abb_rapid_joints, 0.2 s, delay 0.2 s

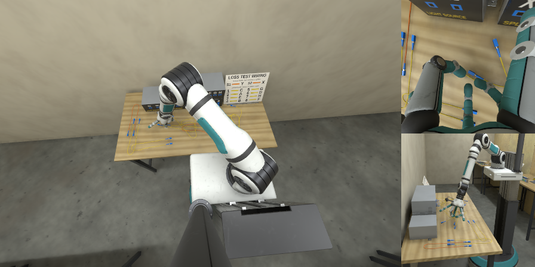R joints -41 58 97 -56 0 -130, 536 419 68, 32 27 -91, -61 -67 -41, 24, tips 0 -20 133, 113 -37 129, 12 16 133, -12 17 133, -113 -37 129. Torso joints 867. Base. Camera 2 185 950, 41 -3 -91, -8 -100 0
MoveAbsJ [-41.4,58.0,96.9,-56.0,0.4,-129.7], vmax, fine, tool0;
g_MoveTo 24.1;
Set_thumb [0.0,-20.0,133.0];
Set_index [113.0,-36.5,129.0];
Set_middle [11.6,16.3,132.7];
Set_ring [-11.5,16.6,132.9];
Set_little [-113.0,-36.7,129.0];
Set_torso [866.6];
Set_base [0.0,0.0,0.0];

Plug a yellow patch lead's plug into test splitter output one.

MoveAbsJ [-41.3,57.9,97.5,-57.0,-0.4,-130.4], vmax, fine, tool0;
Set_thumb [0.0,-20.4,133.0];
Set_index [113.6,-36.6,128.4];
Set_middle [12.1,16.9,132.7];
Set_ring [-12.1,16.4,132.6];
Set_little [-113.1,-36.8,128.7];
Set_base [0.0,0.2,0.0];
